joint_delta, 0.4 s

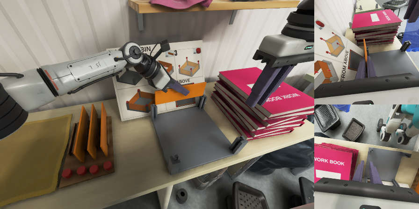R joints 133 75 -103 115 -67 111 -138, 343 -361 203, 0 0 -100, -2 100 0, 20. L joints 92 -2 -91 58 -58 48 -40, 528 -239 129, 1 -77 -64, -100 -2 0, 5. Torso joints 210. Base. Head -15 42. Camera 151 -22 435, 72 -19 -67, -26 -97 0

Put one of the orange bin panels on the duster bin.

L489500496501496492494495 B500500500
